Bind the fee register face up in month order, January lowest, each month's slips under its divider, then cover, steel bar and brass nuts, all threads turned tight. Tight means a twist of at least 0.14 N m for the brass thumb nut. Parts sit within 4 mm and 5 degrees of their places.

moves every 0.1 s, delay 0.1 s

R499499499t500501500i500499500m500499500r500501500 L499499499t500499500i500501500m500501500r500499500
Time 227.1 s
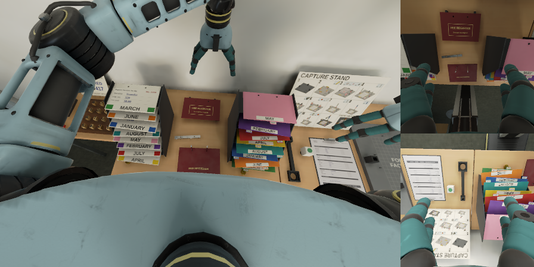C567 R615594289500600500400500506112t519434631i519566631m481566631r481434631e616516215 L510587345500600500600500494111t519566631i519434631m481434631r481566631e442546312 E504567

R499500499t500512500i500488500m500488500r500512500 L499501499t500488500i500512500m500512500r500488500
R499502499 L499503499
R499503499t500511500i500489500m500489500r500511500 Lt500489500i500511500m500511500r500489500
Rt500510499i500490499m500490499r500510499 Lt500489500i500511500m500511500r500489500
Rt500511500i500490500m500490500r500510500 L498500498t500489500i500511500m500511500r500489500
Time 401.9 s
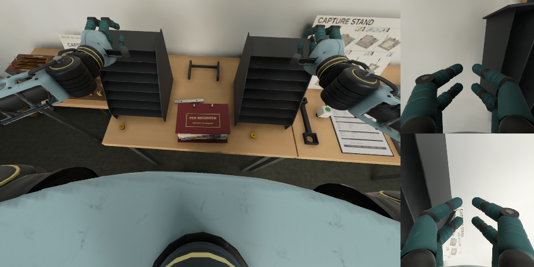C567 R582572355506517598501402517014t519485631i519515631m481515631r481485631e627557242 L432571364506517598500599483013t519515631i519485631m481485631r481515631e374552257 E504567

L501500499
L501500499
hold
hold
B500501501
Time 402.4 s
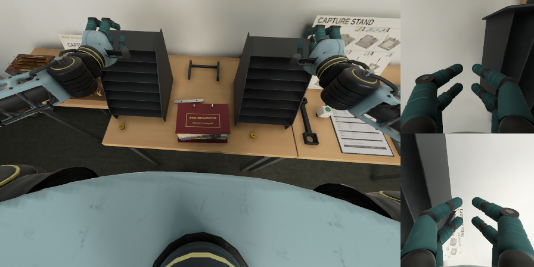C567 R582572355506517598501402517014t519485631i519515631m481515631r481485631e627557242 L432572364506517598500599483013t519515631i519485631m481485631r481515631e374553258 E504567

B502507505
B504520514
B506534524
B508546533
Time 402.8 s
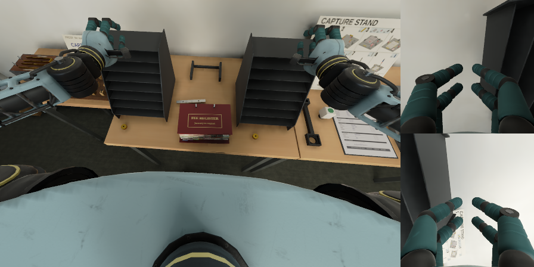C567 R581572356506517598502402517014t519485631i519515631m481515631r481485631e624557243 L432571364506517598499599483013t519515631i519485631m481485631r481515631e372553258 E504567

B509554539
B510559542
B510559542
B509555540
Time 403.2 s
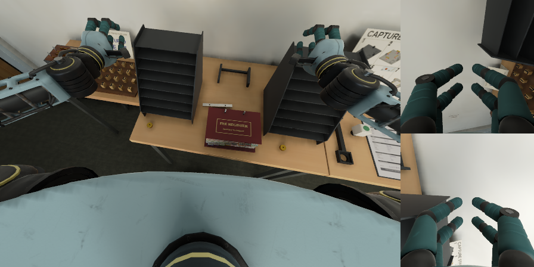C567 R581572355506518598501402517014t519485631i519515631m481515631r481485631e627557242 L432572364506517598500598483013t519515631i519485631m481485631r481515631e374553257 E504567

B508548535
B507537527
B505524517
hold
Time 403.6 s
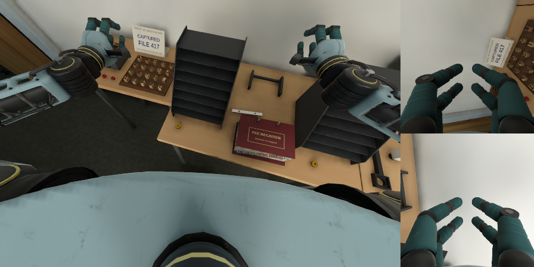C567 R582571355506517598501402517014t519485631i519515631m481515631r481485631e628557242 L433572364506517598500599483013t519515631i519485631m481485631r481515631e376553257 E504567

L505498498500500501500
hold
hold
hold
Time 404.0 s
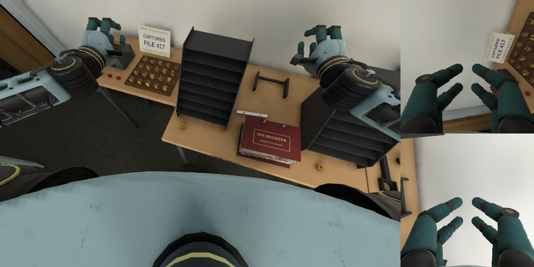C567 R582572355506517598502402517014t519485631i519515631m481515631r481485631e626557242 L433571364506517598499599483013t519515631i519485631m481485631r481515631e373553258 E504567

hold
hold
hold
hold
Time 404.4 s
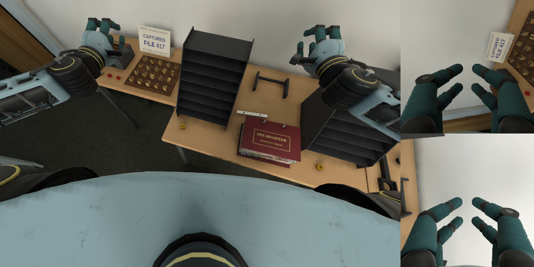C567 R582572355506517598501402517014t519485631i519515631m481515631r481485631e627557242 L432572364506517598499598483013t519515631i519485631m481485631r481515631e374553257 E504567

R502502500499501502500
R508513504495505510500
R518534509489513523500e497514510
R524560512481522538500e493522519
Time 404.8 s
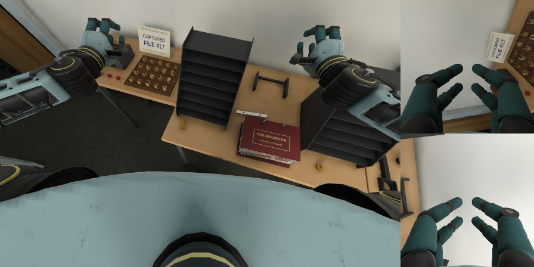C567 R582573356507519598505402519014t519485631i519515631m481515631r481485631e627558243 L432572364506517598499598483013t519515631i519485631m481485631r481515631e374553258 E504567

R520586512472530551500e489527530
R504604507464537558500e483529542
R482610498458542559500e477526552
R461602487453545554500e472518559
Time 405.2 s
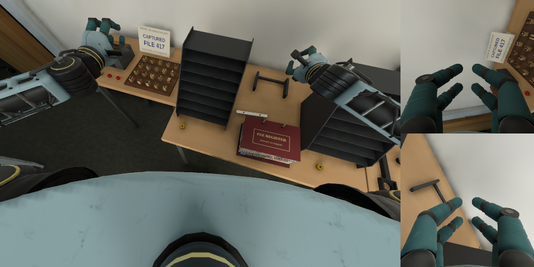C567 R590600360517553583561428533014t519485631i519515631m481515631r481485631e623567251 L432572364506517598499598483013t519515631i519485631m481485631r481515631e374553258 E504567

R447583477452544544500e468508562
R445557472454541532500e467497560
R452533473459536521500e468489553
R464514478467529512500e472486542
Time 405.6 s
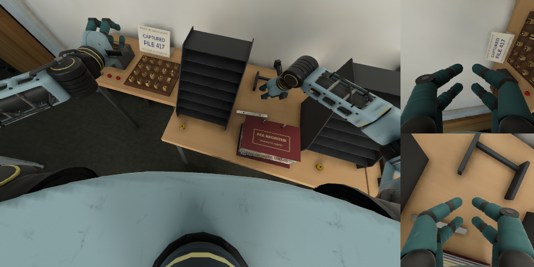C567 R574633353505594534599491510014t519485631i519515631m481515631r481485631e613571271 L432572364506517598499598483013t519515631i519485631m481485631r481515631e374553257 E504567

R477503484477521506500e479488529
R488499491487512502500e487492517
hold
hold
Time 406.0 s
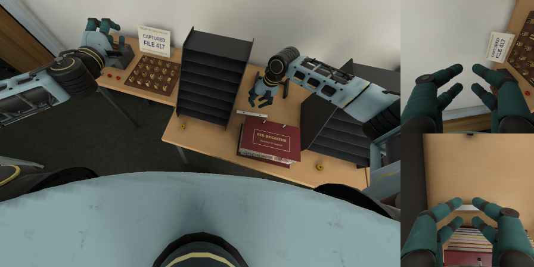C567 R564637346500600502598500482014t519485631i519515631m481515631r481485631e606567282 L432572364506517598499598483013t519515631i519485631m481485631r481515631e374552257 E504567

hold
hold
hold
hold
R501499499
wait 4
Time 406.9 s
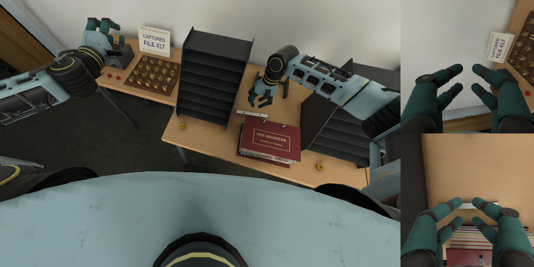C567 R564636346500600500598500481014t519485631i519515631m481515631r481485631e605566283 L432572364506517598499598483013t519515631i519485631m481485631r481515631e374552257 E504567

Rt500493502i500507502m500507502r500493502
Rt500476505i500524505m500524505r500476505
Rt500460503i500541503m500540503r500459503
Rt500458498i500544498m500544498r500456498
Rt500470495i500533495r500467495
